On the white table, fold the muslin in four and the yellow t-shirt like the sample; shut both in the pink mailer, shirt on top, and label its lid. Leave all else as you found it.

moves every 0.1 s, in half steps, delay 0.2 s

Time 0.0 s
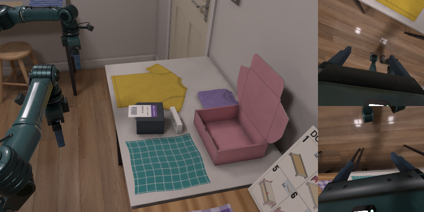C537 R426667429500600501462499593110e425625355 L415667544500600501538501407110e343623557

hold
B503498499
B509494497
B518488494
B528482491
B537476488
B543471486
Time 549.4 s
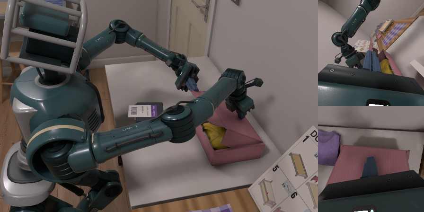C537 R587679470535591521551500414000e519630401 L541660482523500403461592491002e462637560

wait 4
R496510499
hold
R498508500
hold
hold
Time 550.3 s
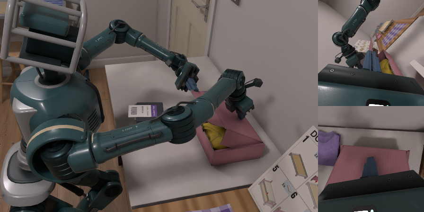C537 R587680470536591522551500414000e519630401 L541660482523500403461592491002e462637560

R496508501
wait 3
L502502500499498496500e500500500
L502504500499498492500
L500504500502498490500
L500506500502498488500
L500506500502498486500
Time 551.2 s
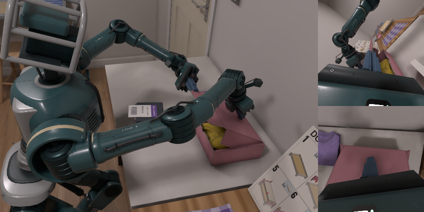C537 R587679470536591522551500414000e519630401 L541660482523500403464593491002e462637560

L500508500503498482500
L500508500505498481500
L500510500505498481500
L500510500504498478500
L502510500504498476500
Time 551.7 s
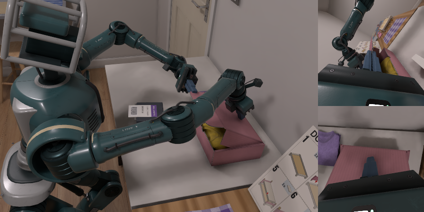C537 R587680470536591522551500414000e519630401 L540662482523500403477597494002e462639561

L502510500506498475500
L502512500506498475500
R496510499 L502512500506498475500e500506500
L504512501506498475500
R498508500 L506510501506498475500
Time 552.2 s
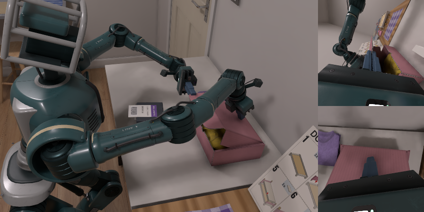C537 R587680470536591522551500414000e519630401 L540665482523500403497600499002e461642561

L506510501504498474500
L506510501504498474500
L506510501504498476500
L506508501506498479500
R496510501 L506508501505496481500
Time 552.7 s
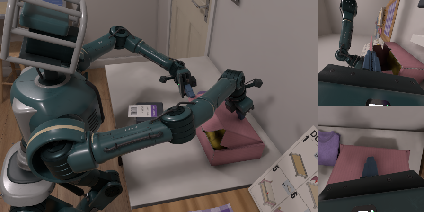C537 R587680470536591522551500414000e519631401 L540668482523500403519598504002e462645561

L506506501503496484500
L506504501502498486500
R498508500 L506504501502498486500
L506502501502498490500
L504502501499498494500
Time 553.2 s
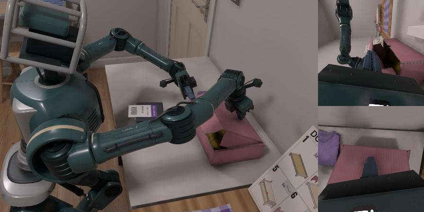C537 R587680470536591522551500414000e519630401 L540670482523500403534594508002e462647561

R496510499 L504500501
hold
hold
hold
L504500501501496496500
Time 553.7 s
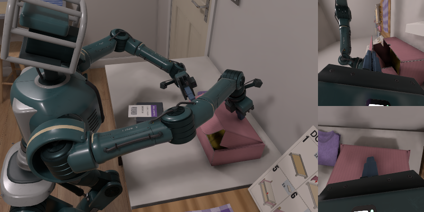C537 R587680470536591522551500414000e519630400 L540670482523500403537593508002e462648561

L506500501501496492500
L506502501502496488500
L506502501502498486500
L506504501503498484500
L506504501503498482500
L506506501503498480500
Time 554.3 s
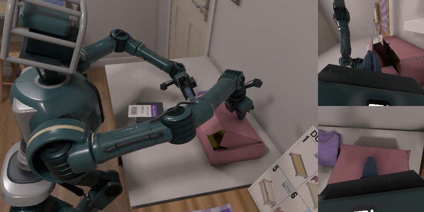C537 R587680470536591522551500414000e519630400 L541671482523500403543590510002e462649561

L508506501503498480500
L508508501504498478500e505506497
L508508501504496476500
R498508502 L508508501506496477500
L508510501506498477500
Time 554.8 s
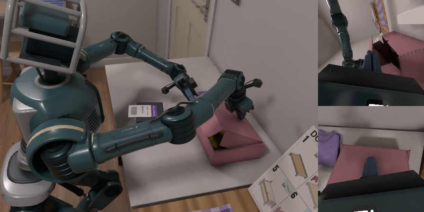C537 R587680470536591522551500414000e519630400 L542673482523500403559580514002e462651560

R496508499 L508510501506498475500
L508510501506498475500
R498508500 L510510502506498475500
L510510504506498475500
L508510503506498477500
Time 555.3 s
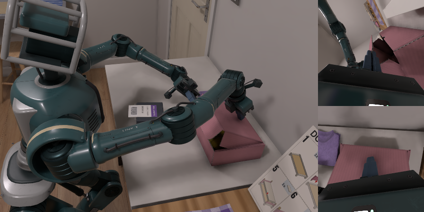C537 R587680470536591522551500414000e519631401 L543676482523500403574564518002e463654560

R496508501 L508508501506498479500
L508508501506498479500
R498508500 L508508501506498479500
L508508501505498481500
L506506503503498482500
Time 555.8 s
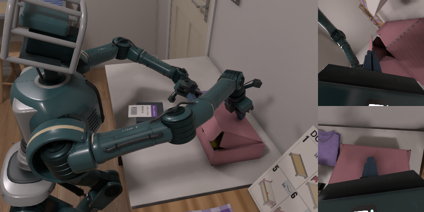C537 R586680470536591522551500414000e519631401 L544678483523500403585549520002e464657559

L506506503502498486500e502500498
R496508499 L506504501502498486500
L506504501502498488500
L506502501501498492500
L504502501501498496500
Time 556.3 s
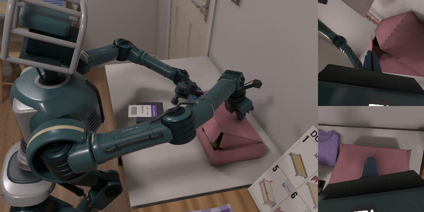C537 R586681470536591522551500414000e519631400 L546680483523499403592534522002e465658558

hold
R498508500
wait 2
R498510500 L502500500502496498500
L504502501502494498500
L504502501502494498500
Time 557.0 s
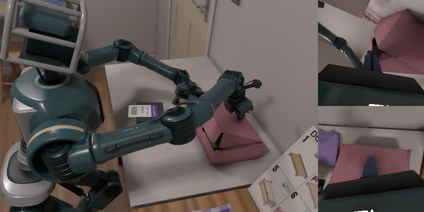C537 R586681470536591522551500414000e519631400 L546680483523500403592531522002e465659558

L502504502505492497500
L504504503505490497500
L504504503505490497500
L504504503505488495500
R498508500 L504506503505488495500
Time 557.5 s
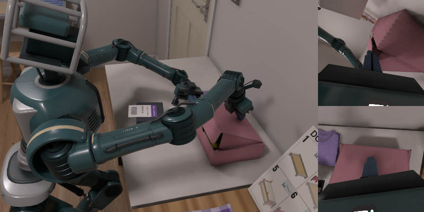C537 R586681470536591522551500414000e519631400 L546680483528501404592528527003e463659559

L504506503505486495500
L504506503505486493500
R498508500 L504506503505486493500
L504506503505486495500
L504506503505486495500
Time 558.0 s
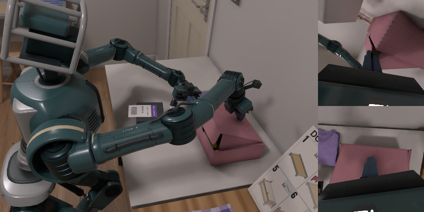C537 R586681470535591522551500414000e519631400 L546681483536503407591523536004e460659561

R498508500 L504506503505488495500
L504506503503490494500
L504504503503492494500
R498508500 L504504503503494494500
hold
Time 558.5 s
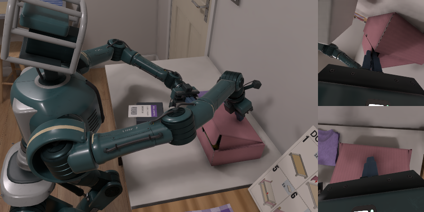C537 R586681470535591522551500414000e519631400 L547683483544504410588517544005e457661562

L502502502501498496500
R496508499 L502502500
hold
hold
hold
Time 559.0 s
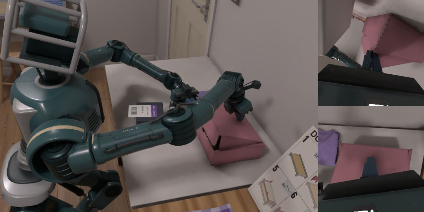C537 R586682470536591522551500414000e520631400 L547683483545503411588513545005e456662562

L502500502
L502502502500496498500
hold
L502504502
L502504502500496498500
L502504502501496496500
L502504502
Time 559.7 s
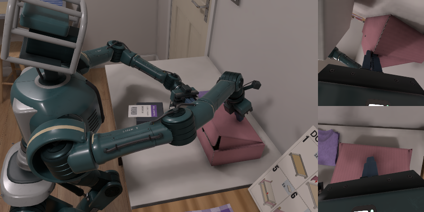C537 R586682470536591522551500414000e520631400 L547684483546503411588512546005e456662562

R496508499 L502504502500498498500
L502504502501498496500
L502504502
L502504502
L502504502500496498500
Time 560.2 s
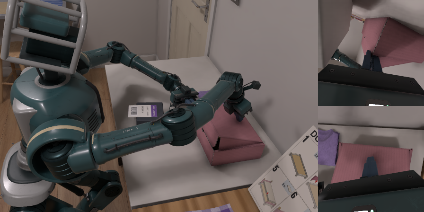C537 R586682470536591522551500414000e520631400 L547685483546502411588510546005e456664562

L502504502
R498508500 L502504502500498498500
L502502502
hold
hold
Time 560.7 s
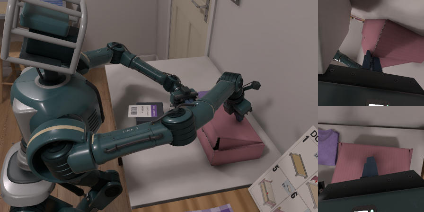C537 R586682470536591522551500414000e520631400 L547686483546502411588509546005e456664562

R496508499
R496510499
hold
R496512499
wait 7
L500500500500496500510
L498500500500496500507
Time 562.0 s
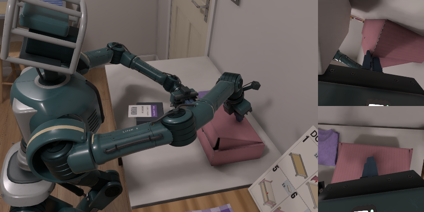C537 R586682470536591522551500414000e520631399 L547686483546502411589508546005e456664562

hold
L502502500
L500502500500500500500
L500502502
L497502506
L494502509
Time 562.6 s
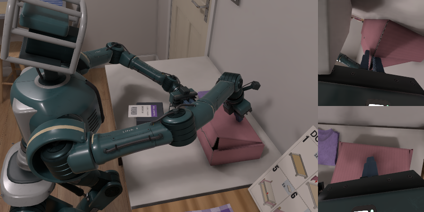C537 R585682470536591522551500414000e520631399 L546686483547502412588508547012e455665562

L494500511
R498512500 L494500513
L494500513
L493498515
L493498515
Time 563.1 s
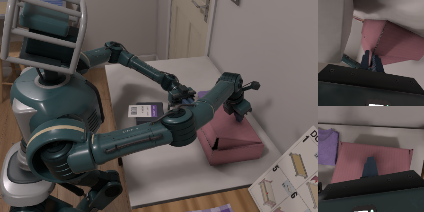C537 R585682470536591522551500414000e520631399 L545686486547502412588508547012e453664563

L493498515
L491498515
L491496515
L493496515
L495494515e495486505
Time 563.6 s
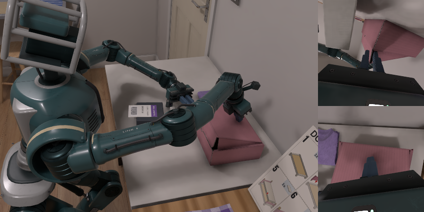C537 R585682470536591522551500414000e520631399 L542685490547502412588508547012e450663565

L496494513
R498514500 L496494512
L496496510
L498494510
L499494508
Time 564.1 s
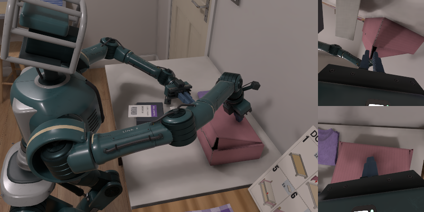C537 R585682470536591522551500414000e520631399 L541683494547502412588508547012e448661567

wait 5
L502502500
hold
hold
hold
L500496500504498503500
L498488502507496505503
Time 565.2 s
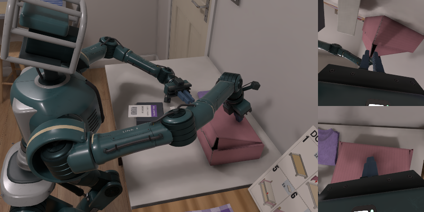C537 R585682470536591522551500414000e520631399 L541682495547502412588508547012e447660567

L498482502511496506500
L500480502515496507493
L500476500515496509500
L500476502516494511497
L502476498518494511500
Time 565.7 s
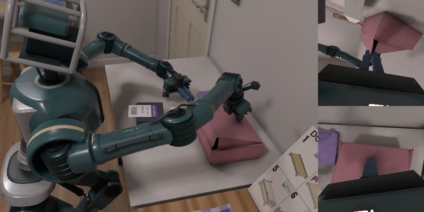C537 R585682470536591522551501414000e520631399 L540678495550514414586508551007e445653569

L505476493518494511500
L513474484520494512500
L522474477520492512495
L528476468522492512500
L531482463522492514500
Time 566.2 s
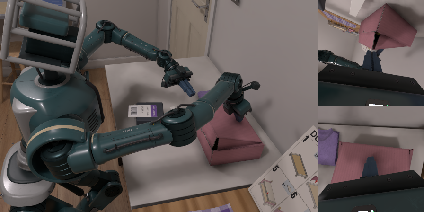C537 R585682470536591522551500414000e520631399 L542671493553532421582507557000e446641569

L531488461522492514500
L529496460520492512500
L527502458520492512500
L526504454520492512500
L526504456518492511500
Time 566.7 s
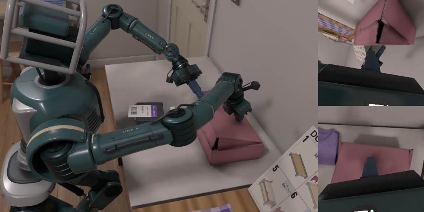C537 R585682470536591522551500414000e520631399 L549668483554552433577503564000e458620558

L525508460517494509500
L524512467511496506500
L525516474
L524520480
L521520483
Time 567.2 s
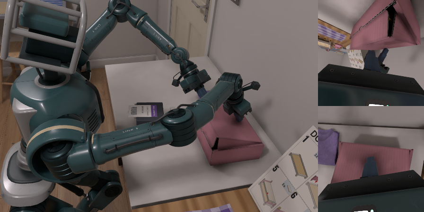C537 R585682470536591522551501414000e520631399 L556670473552565445573500568000e468604540

L512512490
hold
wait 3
L500504500
L500508500498500500500
L500512500
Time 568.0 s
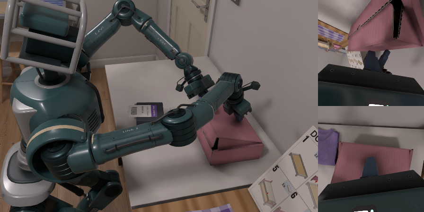C537 R585682470536591522551501414000e520631399 L559673470553564444573500569000e473606536

L498512500
L498510500
L498512500
L498510500
L498512500
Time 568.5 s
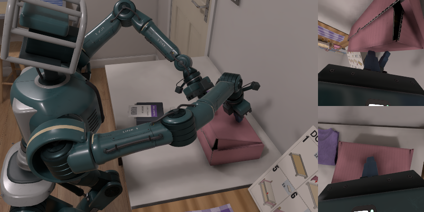C537 R585683470535591522551501414000e520631399 L559675470553564444573500569000e473608537

R498512500 L498512500
L498512500
L500510500
R500510500 L500510500
R500510500 L500510500
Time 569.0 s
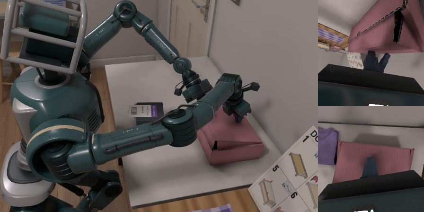C537 R585684470535591522551500414000e520631399 L558677470553564444573500569000e474609537

R500510500 L498512500
R500510498 L498514500
R500510498 L498512500
L500510500
R500508500 L500510500
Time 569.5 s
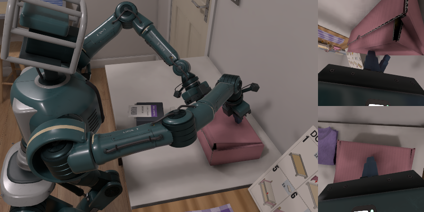C537 R585684470535591522551501414000e520632399 L557680470553564444573500569000e474610538

R498510500 L500512500
L500512500
R498508498 L500510500
R498508498 L500508500
R498510498 L500506500
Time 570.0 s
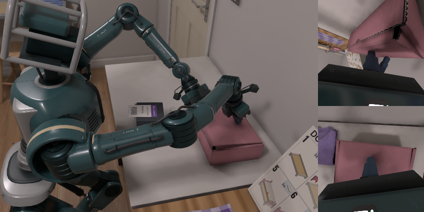C537 R585685470535591521551500414000e520632398 L557683470553564444573500568000e475612538

L500506500
R498510500 L500506500
R498510500 L500506498
R498510500
R498512498
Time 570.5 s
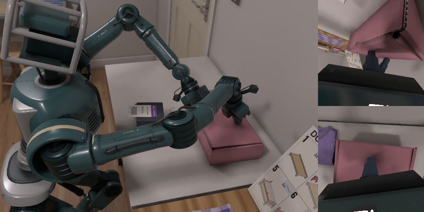C537 R585686470536591522551500414000e520632398 L557685470553564444573500568000e476613538

hold
hold
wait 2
L500500500
hold
L500500500
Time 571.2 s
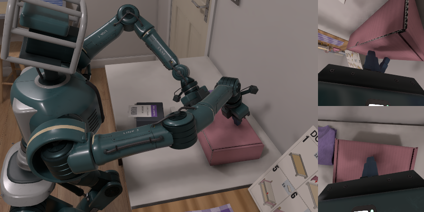C537 R584687470535591522551500414000e520633398 L557685469553564444573500568000e476613538

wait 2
L500502500
L500506500
L500510500
L500510500
L500510500
L500512500
L500512500
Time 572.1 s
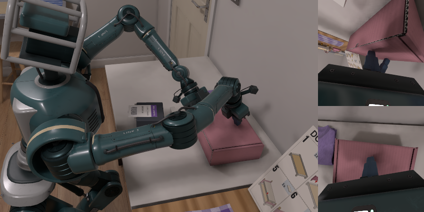C537 R584687470535591522551500414000e520633398 L557686469553564444573500569000e476613538

L500512500
hold
L500514502
hold
hold
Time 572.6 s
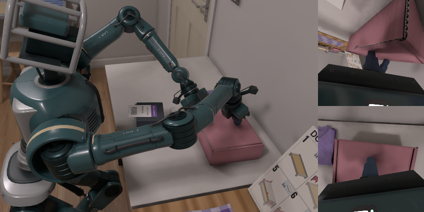C537 R584687470535591521551500414000e520633398 L557687469553563444573500569000e477614538

L498512500
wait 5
R500502500 L498502502497496504500
R500496500 L495490503493492505510
R500492500 L497478504491488505506
R498486500 L497470504489488504507
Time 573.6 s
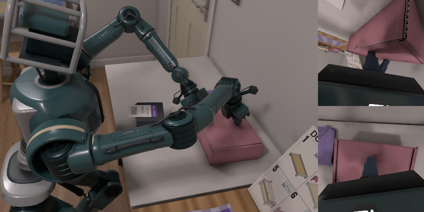C537 R584687470535591521551500414000e520633398 L557687470554563444571502570000e476614539

R498484500 L495474505487486504500
R500484500 L494480509485486504500
R500482500 L494484509485484504500
R498482500 L494486511483482505504
R498480500 L492488511483482505500
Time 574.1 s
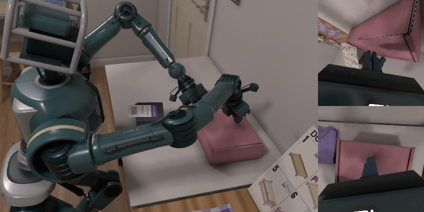C537 R584683469535591521551500414000e520631398 L556681471558558443562513577004e472610541

R498480500500500498500 L492488513481482505503
R498480500501500496500 L491488515481480505500
R498480498503500496500 L491490517481480507500
R499480496503500496500 L491490519479480507500
R497482495503498496500 L490490521477478506504
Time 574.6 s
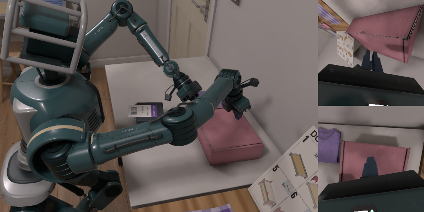C537 R583678469537591522551500414000e519628396 L553677475566552445547530583008e468610545

R496482497503498496500 L488492520477476506500
R497482495503500496500 L488492522477476506503
R497482495503500496500 L488492522477476506500
R497484495501500496500 L488492524477476506500
R499486496501500496500 L486494524477476506500
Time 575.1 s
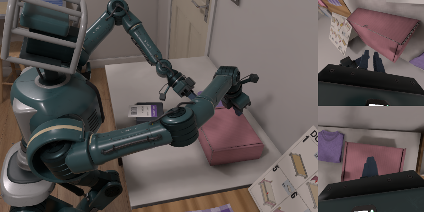C537 R583673468539589524552500415000e519625393 L551675479573545449528548583015e463611550

R499488496 L486494524477476506504
R499490496502500498500 L488496522475474506500
R496492497502500498500 L488494522475474506500e482526525
L488496522476476508500e479534529
R500498500 L486496522476476508503e479536527
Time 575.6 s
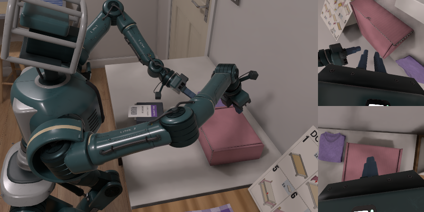C537 R582669467542587525552500415000e519623390 L547673486582539457507567574019e458614556

L488496520477476506500e482536523
L488496520477476506500e482534521
L489496518477478506500
L489496518477478506503
L489496518479478507500
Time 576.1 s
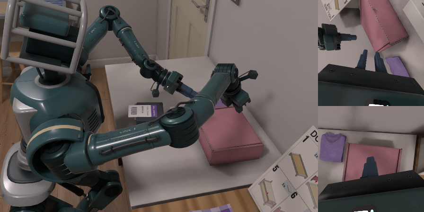C537 R582669467542587525552500415000e519623390 L544672491588536468487581556022e453624563

L489498516481480505500
L489498516481480505500
L489498516481480505503
L489498514481482505500
L492498513483482505500
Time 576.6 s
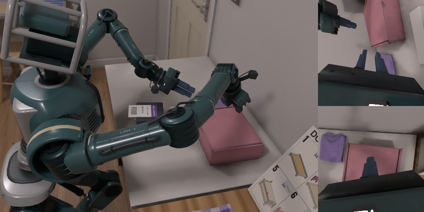C537 R582669467542587525552500415000e519623390 L541671496591536479473589536025e450627565

L494498513485484504500
L492498511485484504500
L492500511485486504500
L494500511487488504503
L494500509489490504500
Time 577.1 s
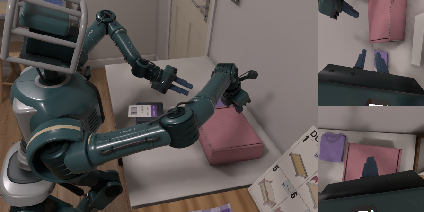C537 R582669467542587525552500415000e519623390 L539670500592537488465592516028e448629566

L495500507491490503500
L497500504494494501500
L500500502
hold
hold
